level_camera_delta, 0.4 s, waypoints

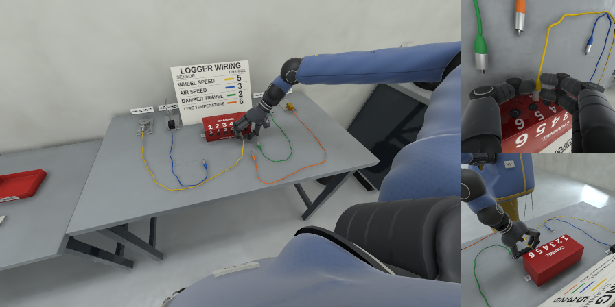R 50 544 594, -52 84 -14, -79 -54 -30, 5, tips 0 -15 158, 15 12 160, -15 13 160. Camera 1436, 0 74 67, 100 0 0

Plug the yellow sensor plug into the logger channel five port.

R501498510500498500495t500513492i500489494m500489494
